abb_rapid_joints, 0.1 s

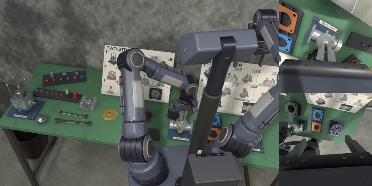R joints 21 -1 21 80 -20 100 -3, 366 -333 428, 0 0 -100, 0 -100 0, 110. L joints -19 49 36 107 -49 58 -90, 335 -66 129, 0 0 -100, -11 99 0, 6. Torso joints 509. Base. Camera -546 266 1137, 73 -9 -68, -10 -99 2
T_ROB_R: MoveAbsJ [20.6,-0.5,21.3,80.0,-20.1,100.1,-2.8], vmax, fine, tool0;
T_ROB_R: g_MoveTo 110.0;
T_ROB_L: MoveAbsJ [-18.6,49.1,35.5,107.0,-48.5,58.4,-90.2], vmax, fine, tool0;
T_ROB_L: g_MoveTo 6.0;
Set_torso [509.1];
Set_base [0.0,0.0,0.0];

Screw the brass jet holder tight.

T_ROB_L: MoveAbsJ [-18.5,49.0,35.6,107.1,-48.3,58.5,-90.1], vmax, fine, tool0;
T_ROB_L: g_MoveTo 18.0;
